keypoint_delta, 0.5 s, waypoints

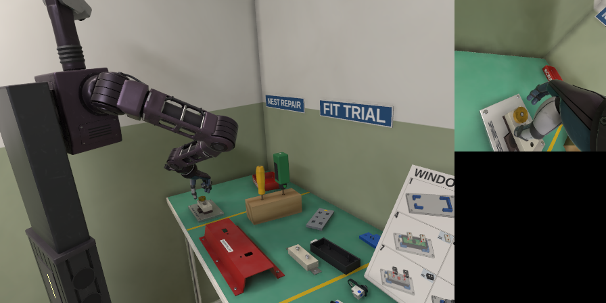R -158 478 1098, 0 100 0, 65 0 76, 51, tips 13 8 105, 20 72 106, 5 71 106, -8 34 55, -18 33 50. Base. Camera 549, -3 28 96, 99 11 0

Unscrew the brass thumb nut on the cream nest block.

R500508499509501511491500490t500512500i500489500m500488500r500500500l500500499 B500501500
